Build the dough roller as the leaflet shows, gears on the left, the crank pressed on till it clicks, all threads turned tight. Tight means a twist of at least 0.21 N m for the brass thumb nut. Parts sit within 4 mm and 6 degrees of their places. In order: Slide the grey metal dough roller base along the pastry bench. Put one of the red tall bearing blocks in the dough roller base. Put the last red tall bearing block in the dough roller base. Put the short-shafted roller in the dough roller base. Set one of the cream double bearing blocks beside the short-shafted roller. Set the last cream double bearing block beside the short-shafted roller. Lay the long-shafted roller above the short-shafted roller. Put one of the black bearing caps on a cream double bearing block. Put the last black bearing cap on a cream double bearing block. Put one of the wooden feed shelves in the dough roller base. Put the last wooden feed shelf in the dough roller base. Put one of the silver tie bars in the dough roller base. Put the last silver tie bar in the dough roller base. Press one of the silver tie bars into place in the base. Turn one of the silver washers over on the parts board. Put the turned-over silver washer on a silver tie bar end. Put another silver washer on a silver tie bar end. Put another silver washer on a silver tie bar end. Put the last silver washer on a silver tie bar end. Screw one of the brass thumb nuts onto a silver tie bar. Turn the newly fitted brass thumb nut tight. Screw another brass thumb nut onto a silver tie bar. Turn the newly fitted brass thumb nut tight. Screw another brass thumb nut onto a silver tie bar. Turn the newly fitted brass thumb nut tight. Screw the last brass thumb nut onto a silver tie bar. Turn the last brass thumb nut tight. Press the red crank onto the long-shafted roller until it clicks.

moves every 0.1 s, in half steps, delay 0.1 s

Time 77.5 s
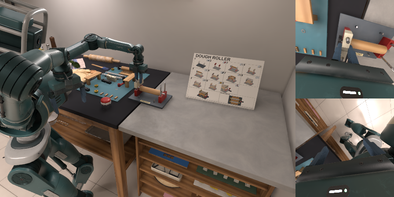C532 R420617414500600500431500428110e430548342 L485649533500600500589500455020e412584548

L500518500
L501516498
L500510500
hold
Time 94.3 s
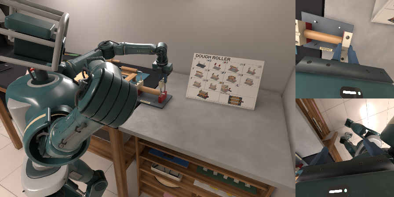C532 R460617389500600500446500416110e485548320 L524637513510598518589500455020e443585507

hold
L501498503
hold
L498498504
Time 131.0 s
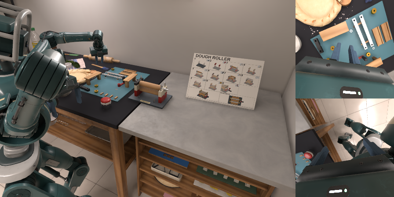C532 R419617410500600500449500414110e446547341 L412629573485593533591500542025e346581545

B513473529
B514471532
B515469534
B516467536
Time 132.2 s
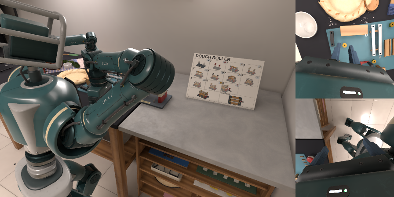C532 R458617404500600500480500402110e506547348 L399629557475593526573500569025e346581510

B516465538
B515467535
B515470533
B514472531
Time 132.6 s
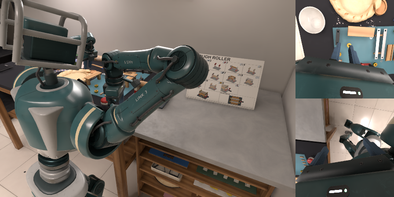C532 R472617406500600500491500400110e526547356 L396629550472593523564500577025e348581497

B512475527
B510477524
B508481521
B507485517
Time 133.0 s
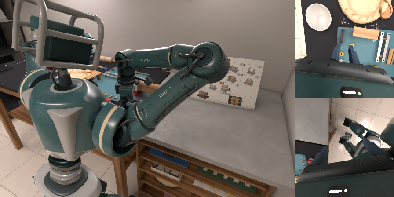C532 R483617408500600500500500400110e541547362 L394629546471593521558500582025e351581488

B505488513
B504491509
B502496505
hold
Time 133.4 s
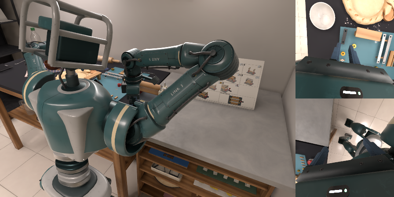C532 R488617409500600500504500400110e547547366 L393629543470593519554500584025e353581484

hold
hold
hold
hold
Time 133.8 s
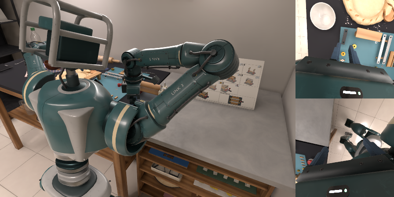C532 R488617409500600500504500400110e547547367 L393629543470593519554500584025e352581484

hold
L493526505500502500509
L488554509500504500500
L491574509
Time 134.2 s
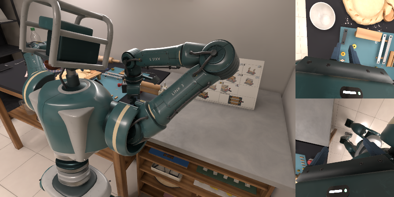C532 R488617409500600500504500400110e547547367 L393631543470593519554500584029e352582484

L498578504
L500580500
L500578500
L500578500
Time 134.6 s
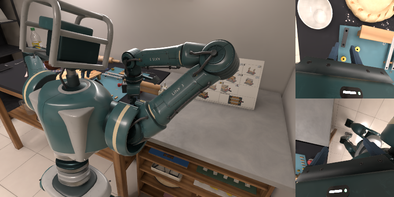C532 R488617409500600500504500400110e547547367 L391648544470593520555500583034e352587485

L502574501
L502560501
L500544500
L498534499
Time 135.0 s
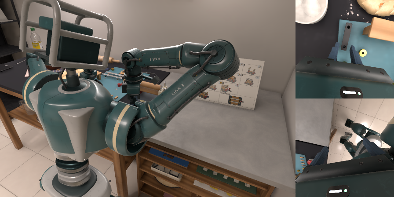C532 R488617409500600500504500400110e547547367 L392662544470593520555500583034e353592487

L500526500
L500516500
hold
hold
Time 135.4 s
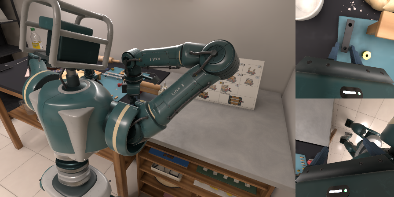C532 R488617409500600500504500400110e547547367 L391669544470593520555500583034e354593487

hold
L500498500498502499466
hold
L500500500500500500500
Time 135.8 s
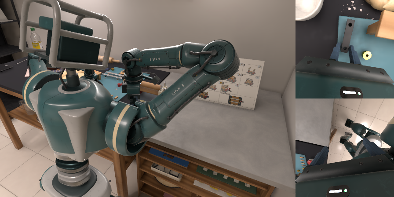C532 R488617409500600500504500400110e547547367 L391669544470594519556501583024e354594487

hold
hold
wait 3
L500478500
L500452500
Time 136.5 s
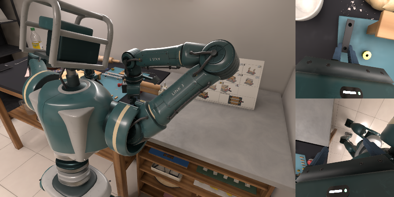C532 R488617409500600500504500400110e547547367 L391669544470593520556500583019e354594487

L500430500
L500416500
L500402500
L503394499
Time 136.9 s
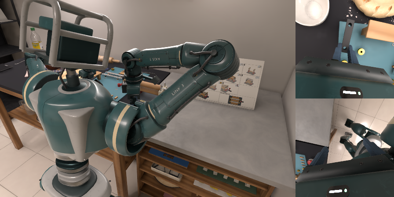C532 R488617409500600500504500400110e547547367 L391655544470593520556500583019e351590485

L515394494500504500500
L534404487500510500500
L566434479501520503500e527466508
L593466471501530503500e540468515
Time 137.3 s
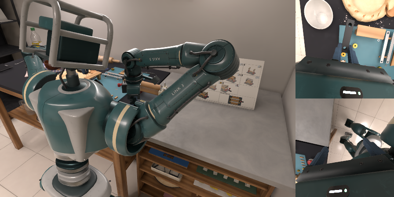C532 R488617409500600500504500400110e547547367 L395633543472594521559500581019e352585485

L602488467499534502500e545476518
L605498466498534499500e549482519
L608502465499534497500e553482520
L609502463501534498500e558482518
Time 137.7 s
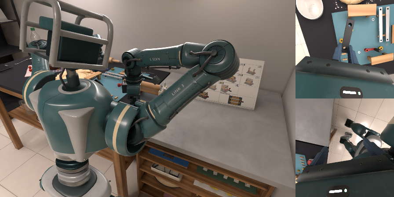C532 R488617409500600500504500400110e547547367 L416629536476593527576501565019e362579488

L608500465500534500500e564484516
L608500465500534500500e567486516
L606500464500534500500e569488512
L609500463500536500500e572490510
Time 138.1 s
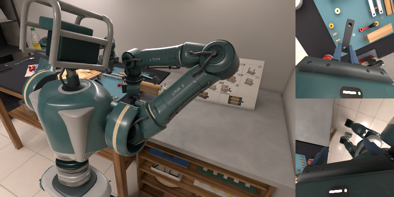C532 R488617409500600500504500400110e547547367 L440629528484593532590501543019e376575492

L610500464499536497500e576492507
L609500463499534497500e576492503
L606500464500534500500
L606498464500534500500
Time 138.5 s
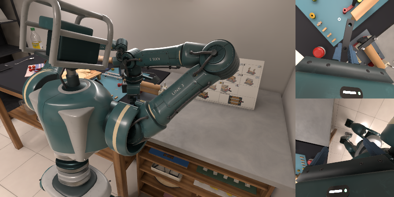C532 R488617409500600500504500400110e547547367 L464629520493594535598500518019e393573493

L609500463501534498500
L610500462501534498500
L610500462501536498500
L607500462500536500500
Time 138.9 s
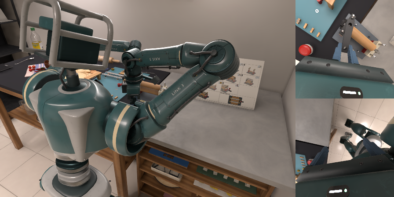C532 R488617409500600500504500400110e547547367 L487629512502594535600500492019e411574491

L606500464500534500500
L606500464501534498500
L599502465501532498500
L585506469501526498500
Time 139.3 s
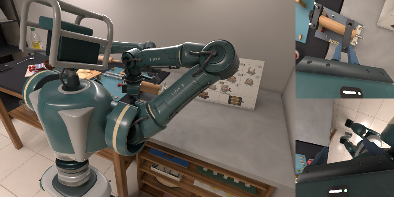C532 R488617409500600500504500400110e547547367 L510629503511594533594501467019e429577485

L552516483501516498500
L519526494
L502520501
hold
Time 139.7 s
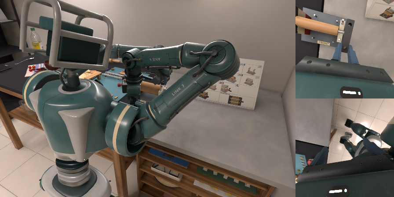C532 R488617409500600500504500400110e547547367 L523631499516593532589500455019e439580480

L499500502500500500500
hold
L498500504
L493504517
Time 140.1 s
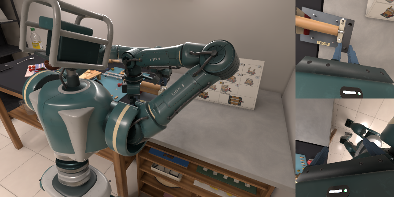C532 R488617409500600500504500400110e547547367 L523633499516593532589500454019e439581481

L489508533
L488508535
L490506527
L495502513
